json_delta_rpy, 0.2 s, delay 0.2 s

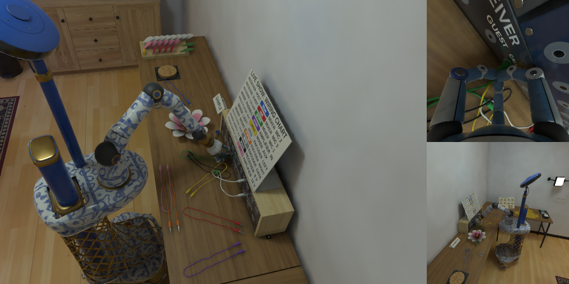R 651 -78 46, 55 -23 -80, 5 -95 31, 0, tips 0 -9 133, 5 3 130, -7 6 134. Base. Camera -65 -997 1430, 38 56 -74, 86 -52 5

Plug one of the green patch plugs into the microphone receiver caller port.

{"arm": {"position": {"x": 1.7, "y": -0.4, "z": -0.1}}}
